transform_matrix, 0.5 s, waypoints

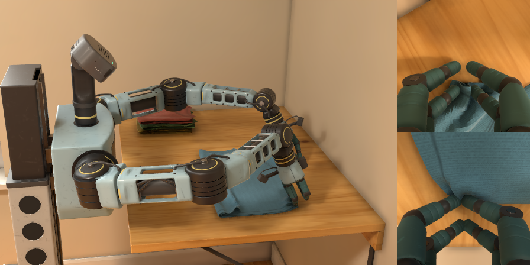R 645 -126 20, 38 -1 -93, 1 100 0, 0, tips 18 -10 128, 19 5 127, -19 5 127, -19 -4 127. L 710 120 25, 42 -28 -87, -55 -83 0, 6, tips 19 11 131, 19 -12 131, -19 -13 131, -19 15 131. Base. Camera 102 -1474 835, 16 90 -39, 98 -17 1
right matrix: -0.926 0.010 0.377 0.645 0.008 1.000 -0.005 -0.126 -0.377 -0.001 -0.926 0.020; gripper: 0.000; thumb: 0.018 -0.010 0.128; index: 0.019 0.005 0.127; middle: -0.019 0.005 0.127; ring: -0.019 -0.004 0.127
left matrix: 0.722 -0.551 0.418 0.710 -0.477 -0.834 -0.276 0.120 0.501 0.000 -0.866 0.025; gripper: 0.006; thumb: 0.019 0.011 0.131; index: 0.019 -0.012 0.131; middle: -0.019 -0.013 0.131; ring: -0.019 0.015 0.131
base: 0.000 0.000 0.000

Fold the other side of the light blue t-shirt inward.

right matrix: -0.927 0.011 0.376 0.646 0.010 1.000 -0.004 -0.124 -0.376 0.000 -0.927 0.018; thumb: 0.018 0.014 0.113; index: 0.019 -0.027 0.102; middle: -0.019 -0.027 0.102; ring: -0.019 0.027 0.102
left matrix: 0.723 -0.551 0.416 0.707 -0.477 -0.835 -0.275 0.118 0.499 0.001 -0.866 0.021; gripper: 0.000; thumb: 0.019 0.001 0.131; index: 0.019 -0.002 0.131; middle: -0.019 -0.002 0.131; ring: -0.019 0.004 0.131
